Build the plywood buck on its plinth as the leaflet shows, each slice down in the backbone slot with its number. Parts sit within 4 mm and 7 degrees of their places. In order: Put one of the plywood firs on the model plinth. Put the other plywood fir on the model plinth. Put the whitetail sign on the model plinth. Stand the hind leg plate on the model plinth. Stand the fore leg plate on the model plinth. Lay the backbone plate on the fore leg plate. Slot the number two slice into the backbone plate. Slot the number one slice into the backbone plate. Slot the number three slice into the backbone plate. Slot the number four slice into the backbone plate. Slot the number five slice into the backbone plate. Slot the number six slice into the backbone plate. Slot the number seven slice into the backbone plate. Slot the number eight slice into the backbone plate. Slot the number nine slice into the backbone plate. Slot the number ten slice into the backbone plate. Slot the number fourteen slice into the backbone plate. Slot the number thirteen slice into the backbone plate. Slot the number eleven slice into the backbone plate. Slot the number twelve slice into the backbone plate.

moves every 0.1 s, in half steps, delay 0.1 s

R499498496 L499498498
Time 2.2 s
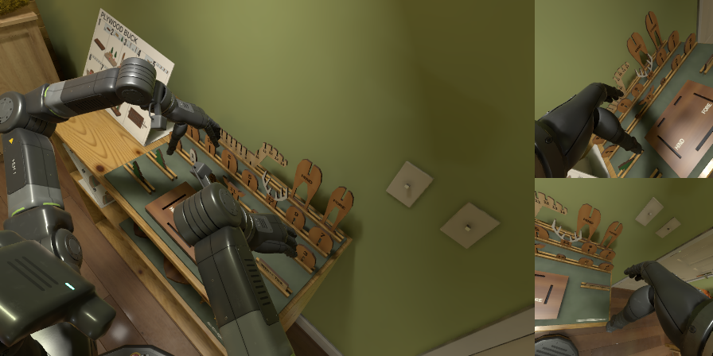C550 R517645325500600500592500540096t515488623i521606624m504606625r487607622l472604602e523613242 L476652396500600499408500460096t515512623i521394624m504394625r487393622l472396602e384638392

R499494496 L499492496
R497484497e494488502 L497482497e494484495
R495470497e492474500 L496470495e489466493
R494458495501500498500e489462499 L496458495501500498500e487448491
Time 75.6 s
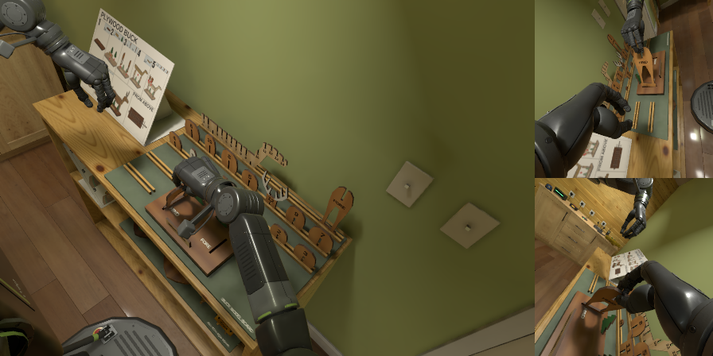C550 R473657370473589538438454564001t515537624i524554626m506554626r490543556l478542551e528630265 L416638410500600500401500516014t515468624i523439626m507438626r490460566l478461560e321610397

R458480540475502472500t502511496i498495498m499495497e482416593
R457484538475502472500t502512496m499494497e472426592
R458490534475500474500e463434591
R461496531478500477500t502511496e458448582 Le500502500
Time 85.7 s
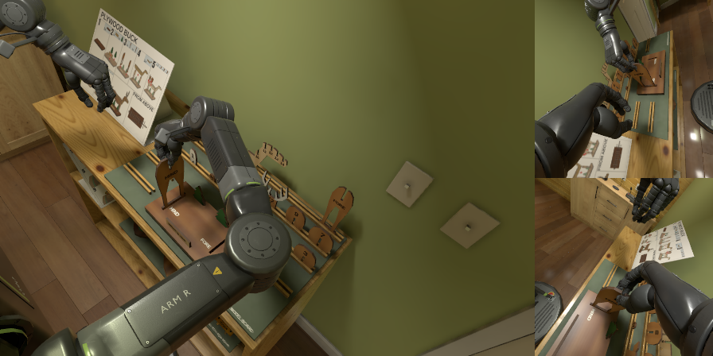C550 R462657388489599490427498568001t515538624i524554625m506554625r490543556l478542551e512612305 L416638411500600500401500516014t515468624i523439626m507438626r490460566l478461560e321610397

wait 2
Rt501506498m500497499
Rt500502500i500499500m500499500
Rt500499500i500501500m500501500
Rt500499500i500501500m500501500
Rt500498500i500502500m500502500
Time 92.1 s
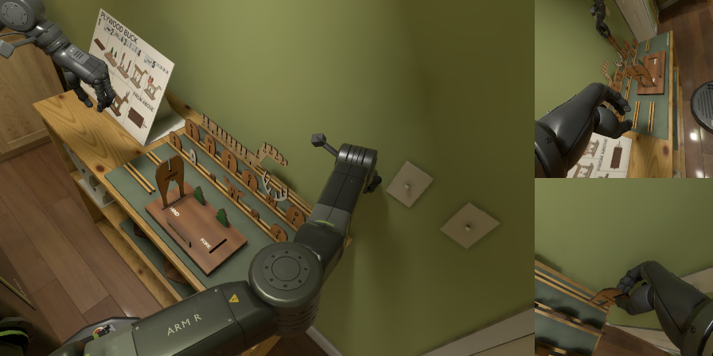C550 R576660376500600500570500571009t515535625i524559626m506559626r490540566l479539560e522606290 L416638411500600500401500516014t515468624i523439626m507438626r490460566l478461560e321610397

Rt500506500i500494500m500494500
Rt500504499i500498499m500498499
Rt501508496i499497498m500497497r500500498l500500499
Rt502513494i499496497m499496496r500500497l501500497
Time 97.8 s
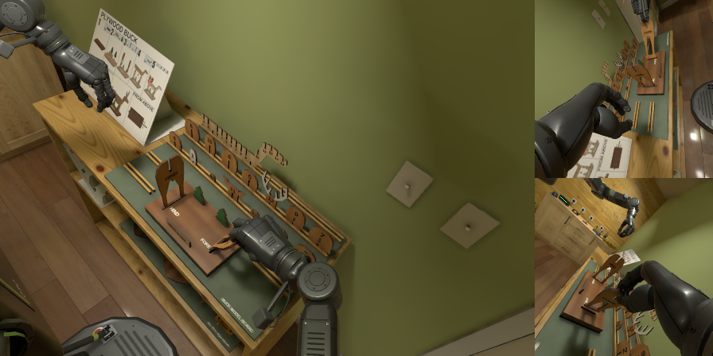C550 R509657335470584546439446559001t515539624i523555625m506555625r490542556l478542551e525624226 L416638410500600500401500516014t515468624i523439626m507438626r490460566l478461560e321610397

R503504497497500497500
R492494507489500491500
R477486520483500484500
R466480531478500477500
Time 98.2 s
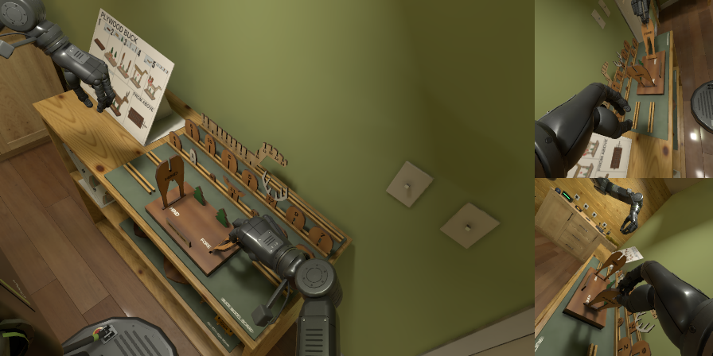C550 R508658336474587542437452561001t515539624i523555625m506555625r490542556l478542551e526624227 L416638410500600500401500516014t515468624i523439626m507438626r490460566l478461560e321610397

R459478538475500474500
R456480541475500474500e518456568
R456484541475502474500e516452573
R459490538475502474500e511454578
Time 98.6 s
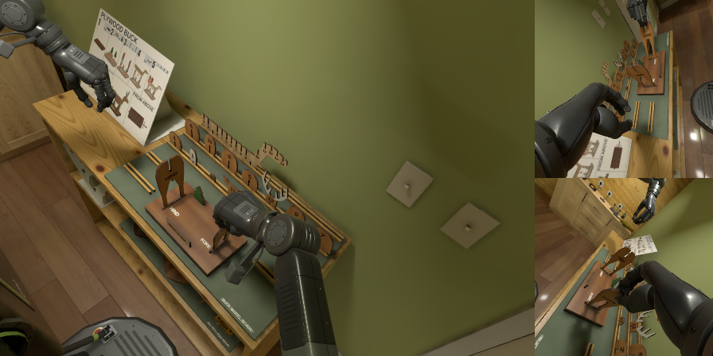C550 R500655343491596525430476567001t515539624i523555625m506555625r490542556l478542551e529617238 L416638410500600500401500516014t515468624i523439626m507438626r490460566l478461560e321610397

R462494533478500477500t500510497r500501500e507460577
R470496524483500484500e502468560
R477500515487502491500e498478549
R489498505491500499500
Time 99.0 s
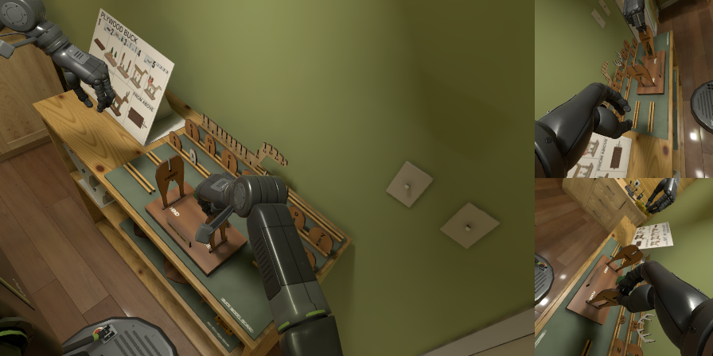C550 R493654349505599510429497570001t514539624i523554625m506555625r490543556l478542551e531608254 L416638411500600500401500516014t515468624i523439626m507438626r490460566l478461560e321610397

R496500499494500502500
R499498498499500502500
hold
hold
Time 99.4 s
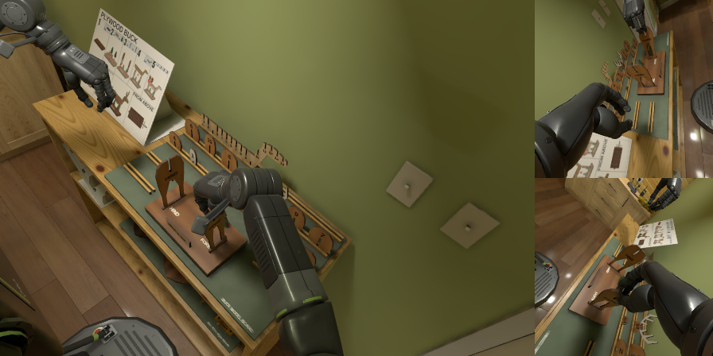C550 R492654350505600507429499570001t514539624i523554625m506555625r490543556l478542551e531607257 L416638410500600500401500516014t515468624i523439626m507438626r490460566l478461560e321610397

hold
R507500504495502504500
R516500510488504510500
R517500516485504513500
R518502518485502513500
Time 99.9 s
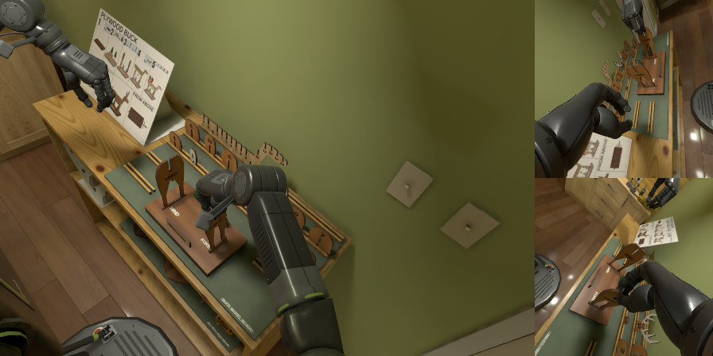C550 R494654351502600503430499571001t514539624i523554625m506555625r490543556l478542551e531607259 L416638410500600500401500516014t515468624i523439626m507438626r490460566l478461560e321610397

R514504512488500510500
R510506505
R504510501500500500500
R501512496504500499500
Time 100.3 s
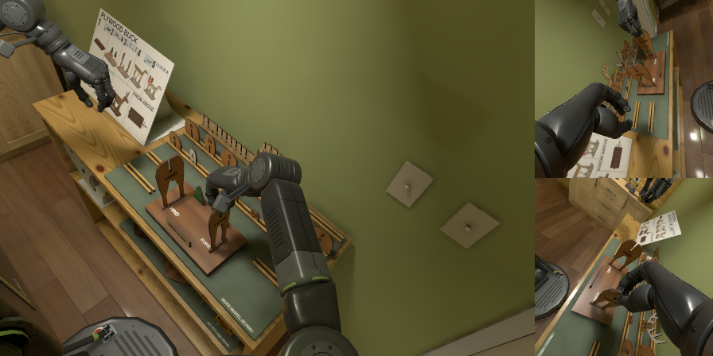C550 R496656354495600495430500572001t514539624i523554625m506555625r490543556l478542551e530609265 L416638411500600500401500516014t515468624i523439626m507438626r490460566l478461560e321610397

R498508494504500499500
hold
R501498498
hold
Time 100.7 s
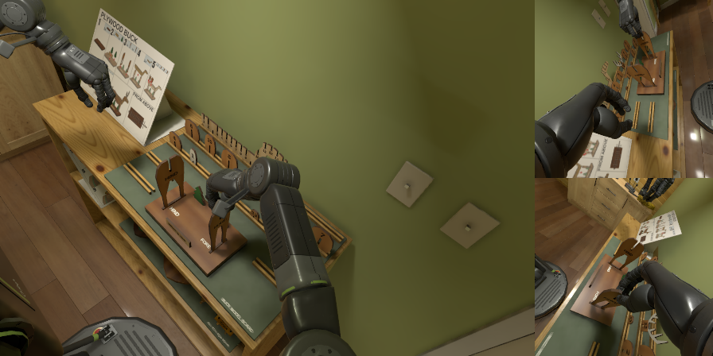C550 R497657354495600497430499572001t514539624i523554625m506555625r490543556l478542551e530610264 L416638410500600500401500516014t515468624i523439626m507438626r490460566l478461560e321610397

Rt501511496m500495498
hold
hold
R501498496
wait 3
Rt501506498i500497499m500497499
Rt500500501i500499500m500499500
Rt500499500i500501500m500501500
Rt500499500i500502500m500502500
Rt500499499i500503500m500503500
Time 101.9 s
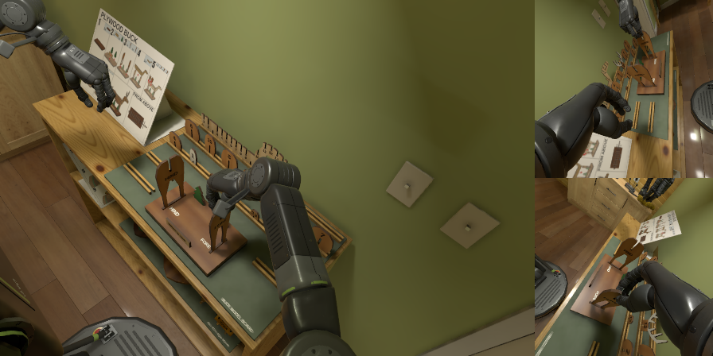C550 R497657354495600497430499572004t514537625i523555625m506556626r490543556l478542551e530610264 L416638411500600500401500516014t515468624i523439626m507438626r490460566l478461560e321610397

Rt500498500i500503500m500503500
Rt500496500i500504500m500504500r500498503l500499503
Rt501496500r500499503
Ri500503500r500498506l501498506
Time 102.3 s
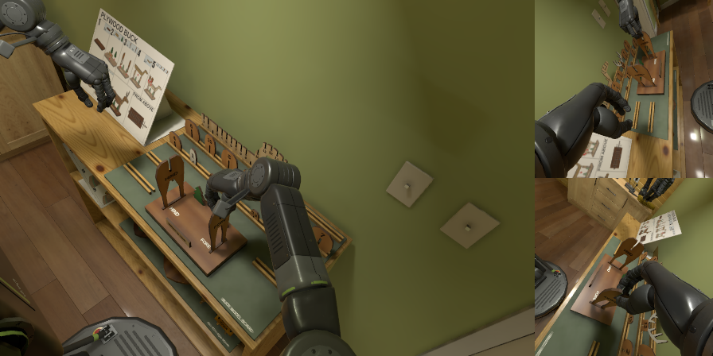C550 R497657354495600496430499572011t514534625i524559625m506560625r490542558l478541552e530610264 L416638411500600500401500516014t515468624i523439626m507438626r490460566l478461560e321610397

Rr500500504l501499503
Rr500500502l500500503
Rr500500502l500500502
Rr500500502
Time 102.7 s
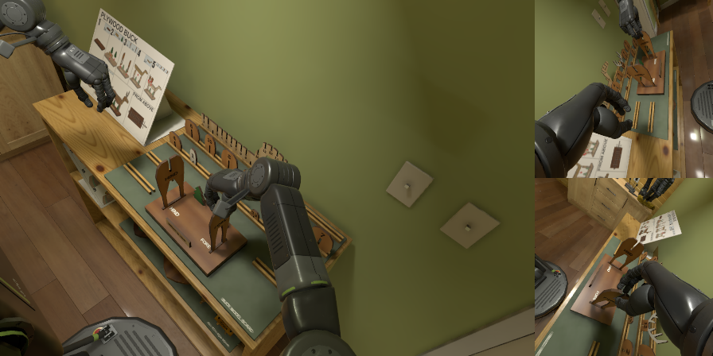C550 R497657354495600496430499572014t515532624i524562625m506561626r490541562l478540557e530610264 L416638411500600500401500516014t515468624i523439626m507438626r490460566l478461560e321610397

Rr500500502
Rr500500502l501500501
hold
Rr500499501
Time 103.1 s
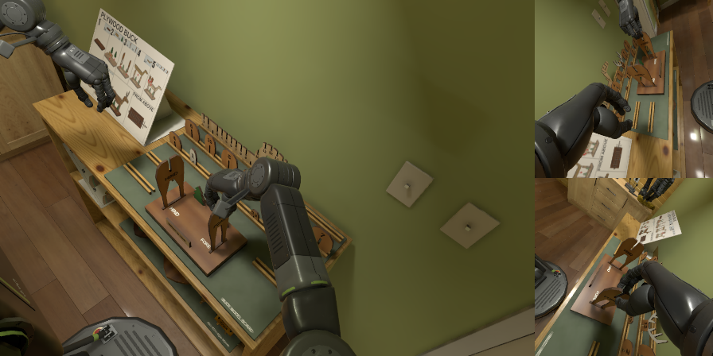C550 R497657354495600496430499572014t515532624i524562625m506561626r490541565l479540558e530610264 L416638411500600500401500516014t515468624i523439626m507438626r490460566l478461560e321610397

Rr500499501l500499501
hold
hold
hold
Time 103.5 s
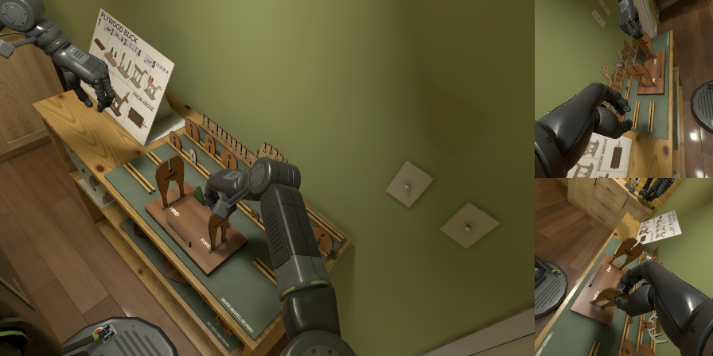C550 R497657354495600496430499572014t515532624i524562625m506561626r490540566l478539560e530610264 L416638411500600500401500516014t515468624i523439626m507438626r490460566l478461560e321610397

hold
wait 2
R499478496 L520502504500494500500
R502458493 L542506514502488499500
R514448477502506499500e501472477 L561516521501482498500
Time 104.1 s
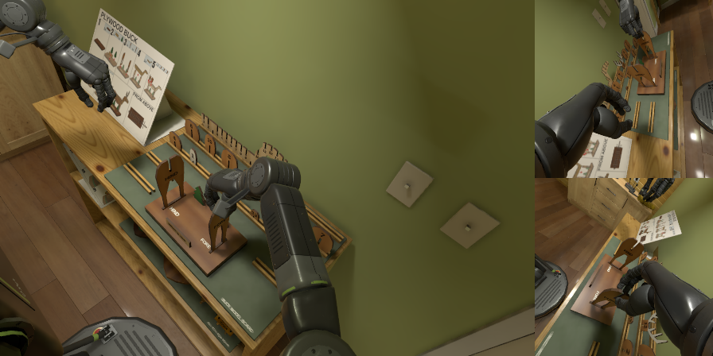C550 R497656354495600496430499572014t515532624i524562625m506561626r490540566l478539560e530610264 L417638411500600500401500514014t515468624i523439626m507438626r490460566l478461560e322610397

R529450458501514498500 L573526526501478498500
R541456435501518498500 L584532529501474498500
R549462420500522500500 L591536531503474497500e566506532
R555466412500524500500 L593540532503472495500e574504530
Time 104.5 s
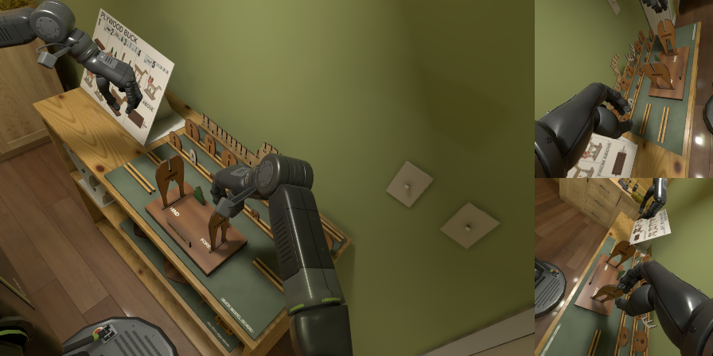C550 R502646346497600498436500577014t515532624i524562625m506561626r490540566l478539560e531605254 L432643417501600500400501499014t515468624i523439626m507438626r490460566l478461560e333611404

R555468414499522498500 L592540533503472495500e575508525
R553470415501522498500 L590542533503472495500e578510522
R552474415501522498500 L590544535503472497500
R552476415499524498500 L590544535503472497500
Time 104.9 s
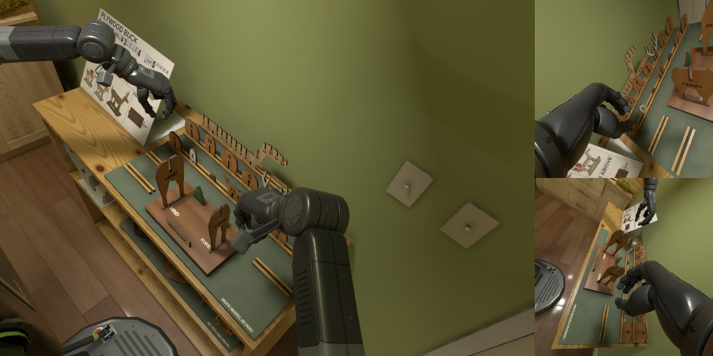C550 R514639328497600499451499587014t515532624i524562625m506561626r490540566l478539560e528604233 L452653425503600501402503479014t515468624i523439626m507438626r490460566l478461560e349612410

R554478417499522498500 L590544533503472495500
R554482417499522498500 L588546534503472495500
R552486417499522498500 L588548536503472495500
R544492426499520498500 L586548535503472495500
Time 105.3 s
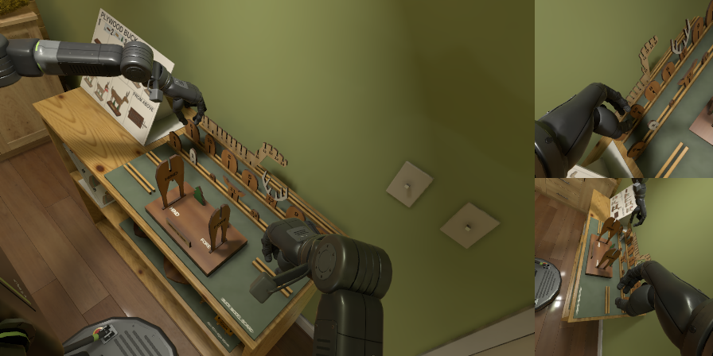C550 R526635311499600500466499594014t515532624i524562625m506561626r490540566l478539560e522606216 L472663432505600503409505460014t515468624i523439626m507438626r490460566l478461560e368617412

R538500438499516498500 L586552535503470497500e599524482
R526512456499512498500 L584554535503470497500e603522475
R515518474499510498500 L581554534503472497500e605524466
R505512488 L569552529503476495500e595528463
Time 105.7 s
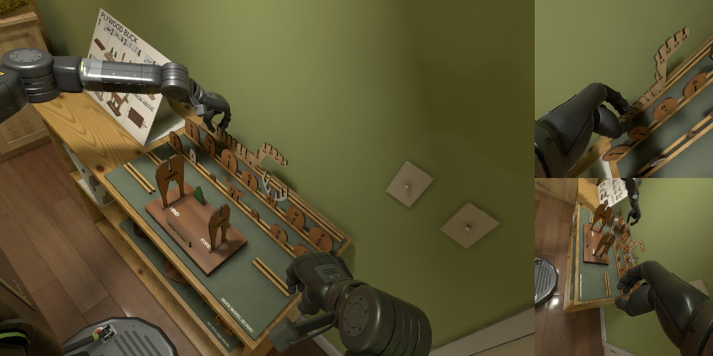C550 R535636297500600501478499598014t515532624i524562625m506561626r490540566l478539560e516608205 L490674440506600505419507442014t515468624i523439626m507438626r490460566l478461560e390621409

L556548525503478495500
L535540519503484497500
L519532509503488497500
L508518506
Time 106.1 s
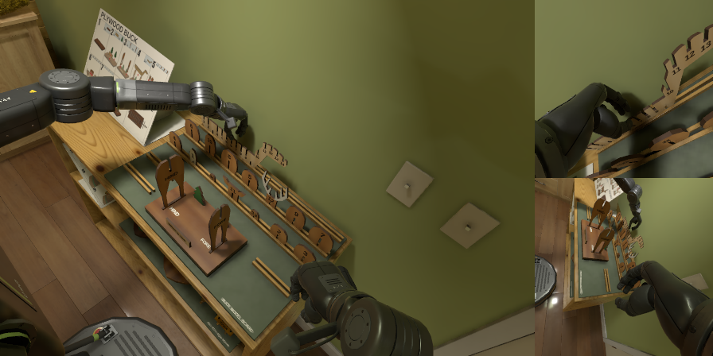C550 R536638296500600500481500598014t515532624i524562625m506561626r490540566l478539560e515609204 L503684445507600506429509430014t515468624i523439626m507438626r490460566l478461560e407627401

R496498499
hold
hold
hold
R496498501
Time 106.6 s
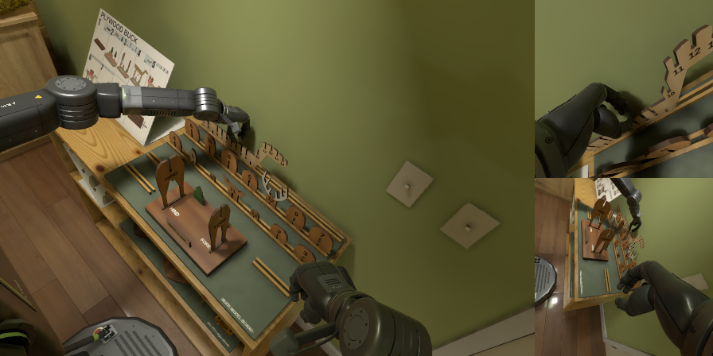C550 R536638296500600500481500598014t515532624i524562625m506561626r490540566l478539560e515609204 L505687446508599508431511428014t515468624i523439626m507438626r490460566l478461560e410628399

R495496504 L494498502
hold
R494496502
hold
hold
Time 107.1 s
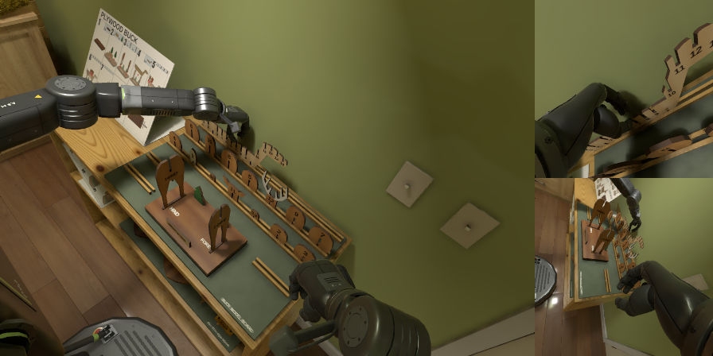C550 R535638296500600500481500598014t515532624i524562625m506561626r490540566l478539560e515609204 L504687446508599508431511428014t515468624i523439626m507438626r490460566l478461560e409628399

L497512497
L497526497498498501500
L497532497
L498524499500500500500
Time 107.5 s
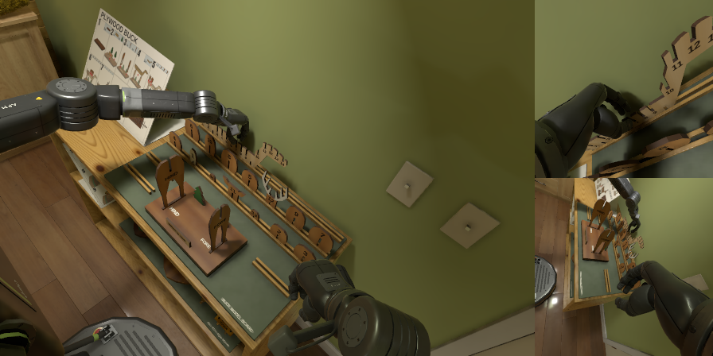C550 R535638296500600500481500598014t515532624i524562625m506561626r490540566l478539560e515609204 L504690445507599507431510428014t515468624i523439626m507438626r490460566l478461560e410630398

L496514499
hold
hold
Lt500497500i500504499m500504499
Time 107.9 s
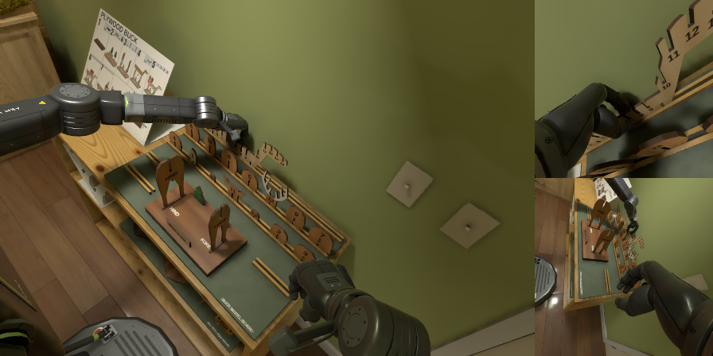C550 R535638296500600500481500598014t515532624i524562625m506561626r490540566l478539560e515609204 L504694445507599507431510428014t515468624i523439626m507438626r490460566l478461560e411632397

Lt500495500i500507499m500506499
Lt500495500i500506500m500506500
Lt500495500i500504500m500505500
Lt500495500i500505500m500505500
